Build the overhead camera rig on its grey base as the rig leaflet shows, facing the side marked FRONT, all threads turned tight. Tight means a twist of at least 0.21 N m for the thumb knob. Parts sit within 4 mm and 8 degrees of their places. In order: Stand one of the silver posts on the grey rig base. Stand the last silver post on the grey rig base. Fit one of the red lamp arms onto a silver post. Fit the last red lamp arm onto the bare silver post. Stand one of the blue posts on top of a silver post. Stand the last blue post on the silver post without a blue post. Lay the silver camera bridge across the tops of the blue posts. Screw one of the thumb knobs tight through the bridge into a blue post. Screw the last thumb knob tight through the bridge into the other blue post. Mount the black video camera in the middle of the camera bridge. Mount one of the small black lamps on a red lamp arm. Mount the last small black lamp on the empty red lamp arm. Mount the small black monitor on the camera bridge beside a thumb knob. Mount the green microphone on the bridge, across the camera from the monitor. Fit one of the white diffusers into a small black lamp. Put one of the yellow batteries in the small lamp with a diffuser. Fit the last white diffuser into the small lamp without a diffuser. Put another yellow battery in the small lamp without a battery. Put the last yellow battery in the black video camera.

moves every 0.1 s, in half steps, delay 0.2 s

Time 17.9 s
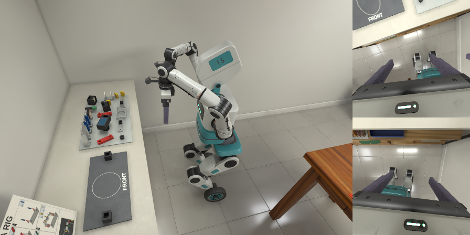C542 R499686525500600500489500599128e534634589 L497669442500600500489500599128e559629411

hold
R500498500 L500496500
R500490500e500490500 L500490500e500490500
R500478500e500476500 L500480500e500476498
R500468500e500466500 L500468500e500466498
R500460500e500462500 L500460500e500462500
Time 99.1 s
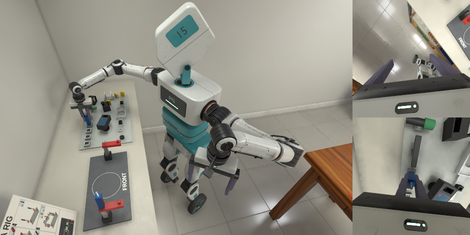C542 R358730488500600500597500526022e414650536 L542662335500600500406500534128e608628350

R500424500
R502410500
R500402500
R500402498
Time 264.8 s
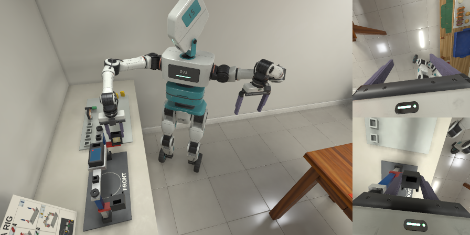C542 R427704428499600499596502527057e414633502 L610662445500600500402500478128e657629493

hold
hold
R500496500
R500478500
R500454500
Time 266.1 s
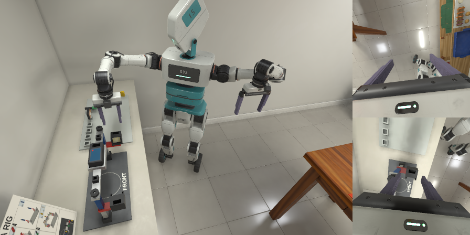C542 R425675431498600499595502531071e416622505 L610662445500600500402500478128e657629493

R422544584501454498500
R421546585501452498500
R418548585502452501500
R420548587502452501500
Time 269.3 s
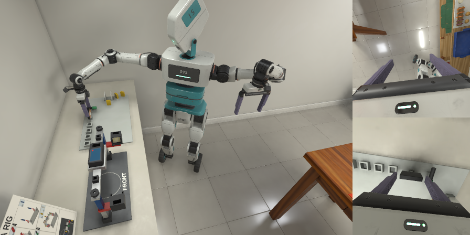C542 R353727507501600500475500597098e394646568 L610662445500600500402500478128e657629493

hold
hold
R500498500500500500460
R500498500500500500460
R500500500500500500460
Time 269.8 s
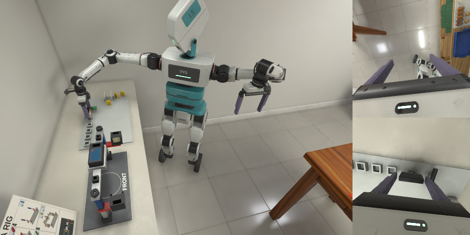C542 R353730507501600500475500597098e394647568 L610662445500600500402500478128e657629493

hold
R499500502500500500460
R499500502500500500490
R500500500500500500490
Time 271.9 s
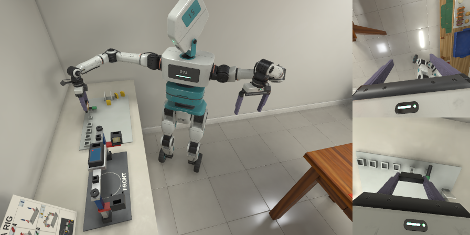C542 R353711506500600499475501597079e394645570 L610662445500600500402500478128e657629493

R550404448502518501500
R557408443501520498500
R558410441501520498500e500462443
R557410443501520498500
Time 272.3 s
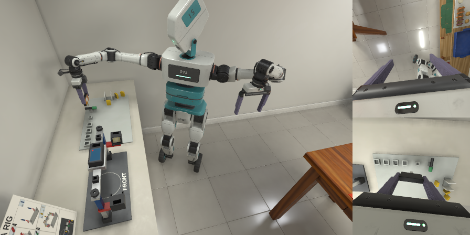C542 R362690498500600500487500599079e393642563 L610662445500600500402500478128e657629493

R558408441500520500500
R558410441500520500500e515438443
R554416446500518500500e524422455
R545426454498516499500e526430459
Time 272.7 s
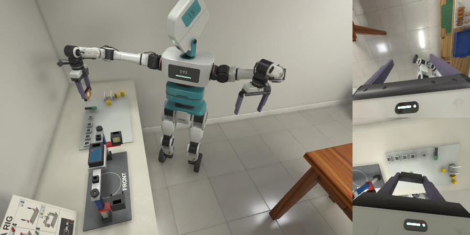C542 R374669485500600500503500600079e394633550 L610662445500600500402500478128e657629493

R532446467498512499500e522452469
R520466478500508500500e516468480
R509484489
hold
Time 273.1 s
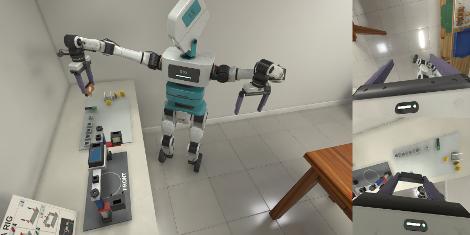C542 R385653474501600500515499599079e399619540 L610662445500600500402500478128e657629493

hold
hold
hold
B501500501
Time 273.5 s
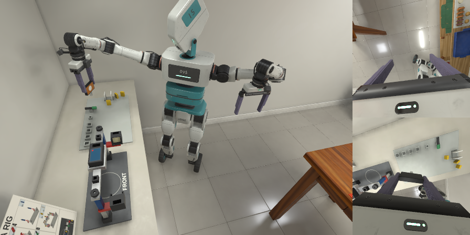C542 R386651473501600500516499599079e400617539 L610662445500600500402500478128e657629493

B506500505
B516500513
B528501522
R501502493 B540501531
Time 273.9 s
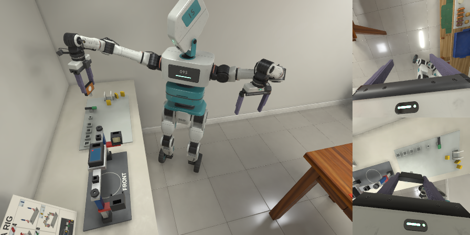C542 R386651470501600500515500599079e400617537 L611662445500600500403500477128e657629493

L501502496 B549501538
R501500496 L501502499 B555502543
B560503547
B563503550
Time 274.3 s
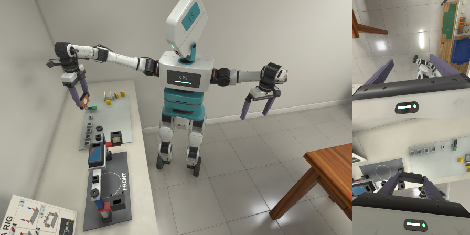C542 R391651437501600500505500600079e398617509 L617662435500600500406500467128e658629489

B564503551
R502500499 B562503550
B558503547
R501498502 B552502542
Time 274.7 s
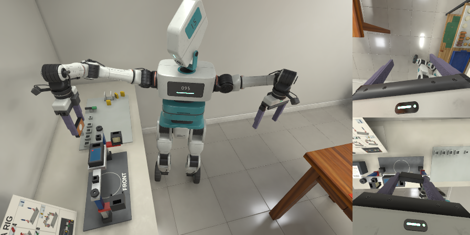C542 R404652389501600501489499599079e400617462 L628662422500600500412500453128e660629482

R499498503497500499500 B545502536
B536501528
L499498503 B525500520
B513500511
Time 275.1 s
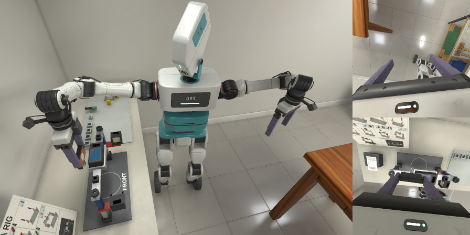C542 R421652352501600500477500597079e408617422 L638662413500600500418500442128e663629476

R496498506 L499498503
L499498503
hold
hold
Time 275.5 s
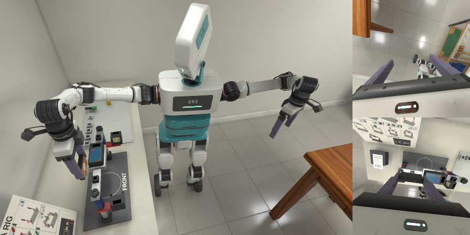C542 R425652345501600500474500597079e411617410 L641662411500600500420500440128e664629474

hold
hold
hold
R501510502
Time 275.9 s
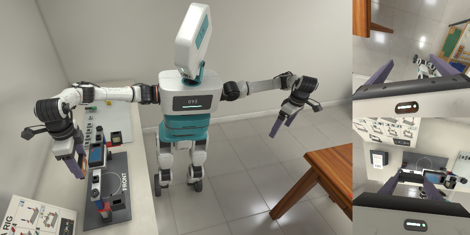C542 R425652345501600500474500597079e410617411 L641662411500600500420500440128e664628474

R503520501
R502520499e495500507
R500516500e497494508
R501508502
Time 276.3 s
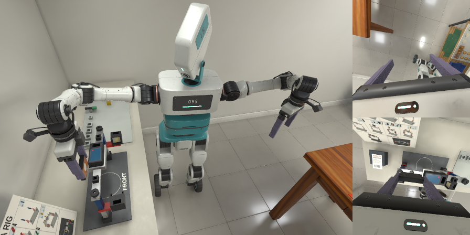C542 R425654345501600500475500597079e410618412 L641662411500600500420500440128e664629474

R500504500
R500502500
R500502500
R500500500501500502500
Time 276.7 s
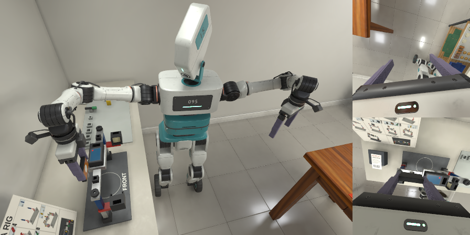C542 R425656345501600500474500597079e409618413 L641662411500600500420500440128e664629474

hold
hold
hold
hold
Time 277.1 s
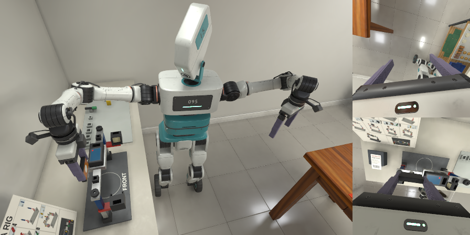C542 R425656345500600500474500597079e409618412 L641662411500600500420500440128e664629474

hold
R499500503
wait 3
R515506508
R528514515499500498500
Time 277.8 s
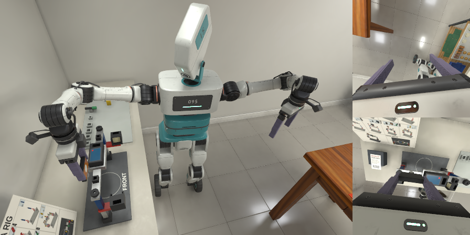C542 R425657345500600500474500597079e409618413 L641662411500600500420500440128e664629474

R524516512
R515514508
R506514504
R503514501
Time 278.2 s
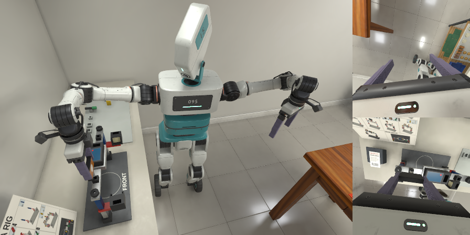C542 R429659348501600500474500597079e407619414 L641662411500600500420500440128e664629474

R500514500
R500514500
R500514500
R500512500
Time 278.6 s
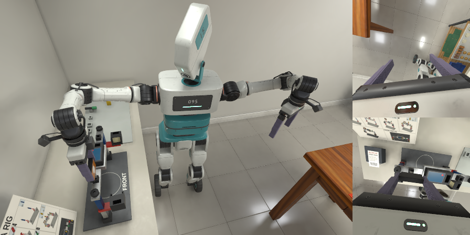C542 R430663348501600500474500597079e406621415 L641662411500600500420500440128e664629474

R498510501
hold
hold
hold
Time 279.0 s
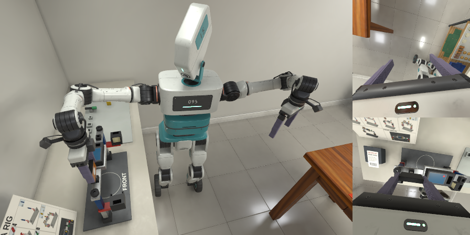C542 R430665348501600500474501597079e406622415 L641662411500600500420500440128e664629474

R501506502
R501514502
R498516501
R498512501
R498506501
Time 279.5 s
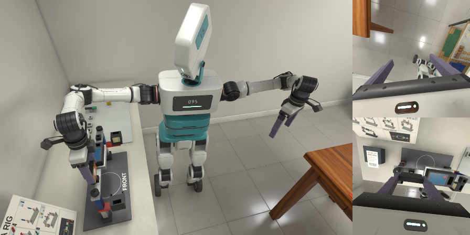C542 R430667348501600499474501597079e405623415 L641662411500600500420500440128e664629474

hold
R501500502
hold
R501502502500500500515
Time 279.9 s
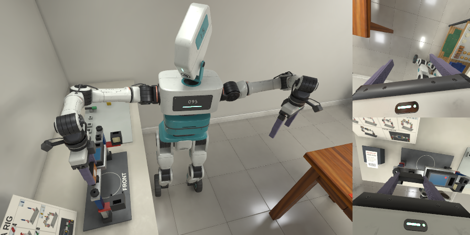C542 R430668348501600500474501597079e405624415 L641662411500600500420500440128e664629474

hold
hold
hold
R500496500
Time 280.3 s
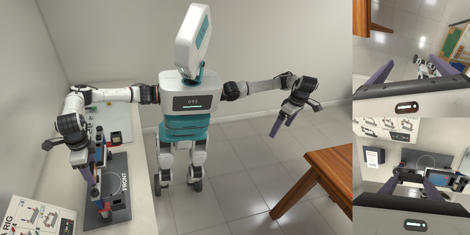C542 R430668348501600499474501597089e405624416 L641662411500600500420500440128e664629474

R499472498
R499450498500500500460
R500446500500500500460
R501454502500500500460
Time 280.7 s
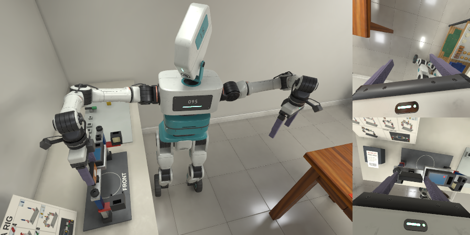C542 R429664348501600500474501597094e405623415 L641662411500600500420500440128e664629474

R500472500
hold
R500500500500500500464
hold
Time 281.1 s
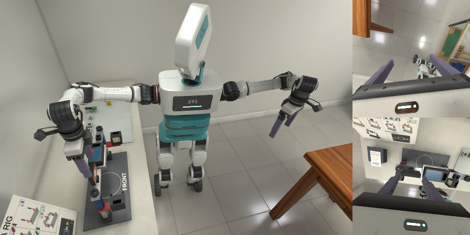C542 R430656348501600500474501597067e408619414 L641662411500600500420500440128e664629474

hold
hold
B500500498
B500500492
B500500483
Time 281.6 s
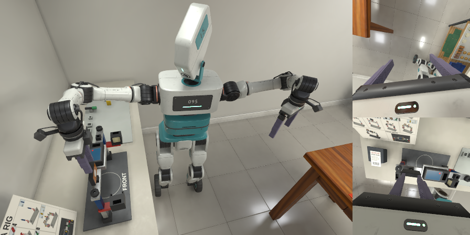C542 R430656348501600500475501597042e408619414 L641662411500600500420500440128e664629474

B500500474
L499500498 B500500466
R498500501 B500500459
B500500451
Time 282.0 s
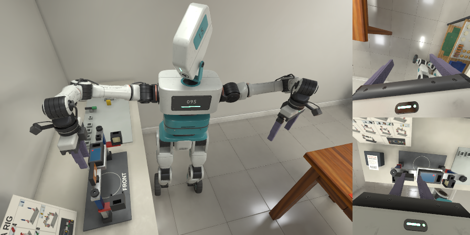C542 R422656354501600500481501598042e405619420 L637662404500600500416500445128e663629467

R498500501 B500500444
L497500500 B500500438
R498500501 B500500433
R498500501501502502500 B500500429
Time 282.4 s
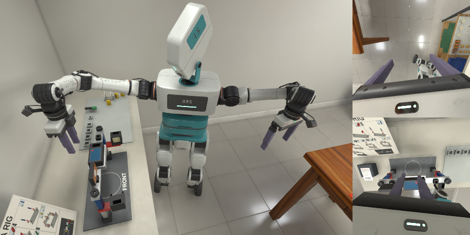C542 R404656373501600499496501600042e398619438 L624662387500600500409500459128e661628447

B500500425
B500500423
B500500421
B500500420
